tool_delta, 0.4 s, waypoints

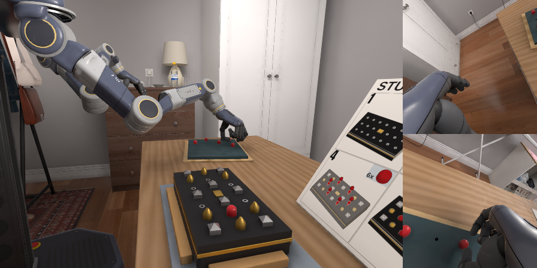R 127 216 858, 0 100 0, 96 0 -27, 13, tips 18 27 107, 18 66 108, 6 44 75, -10 40 66, -21 39 60. L -336 54 1105, 1 100 -1, -85 0 -52, 96, tips 15 12 123, 21 -106 124, 4 -106 125, -13 -107 122, -28 -104 102. Base. Camera 248, 0 21 98, 100 0 0

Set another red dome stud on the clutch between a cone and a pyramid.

R500501521500500500500t500500500i500500500m500500500r500501499l500500500 L500500500 B500500500
